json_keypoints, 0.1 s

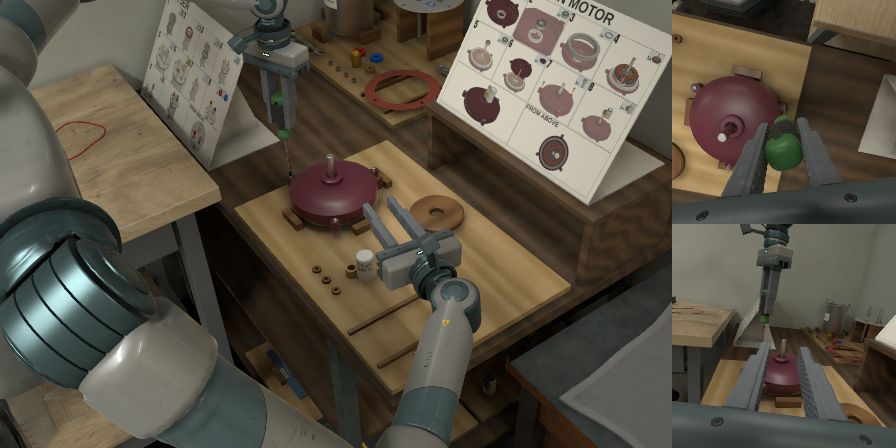R 600 62 200, 16 99 0, 99 -16 -1, 34. L 599 402 208, -4 0 -100, -35 94 1, 33. Base. Camera 50 -782 1055, 36 66 -66, 84 -54 -8
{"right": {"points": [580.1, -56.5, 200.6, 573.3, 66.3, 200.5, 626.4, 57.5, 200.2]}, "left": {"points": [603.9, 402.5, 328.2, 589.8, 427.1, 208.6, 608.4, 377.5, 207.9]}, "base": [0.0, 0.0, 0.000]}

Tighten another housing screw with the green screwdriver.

{"right": {"points": [580.5, -56.1, 200.8, 573.7, 66.7, 200.7, 626.8, 57.8, 200.4]}, "left": {"points": [603.0, 400.6, 326.8, 601.6, 413.0, 207.0, 596.1, 393.4, 206.8]}}
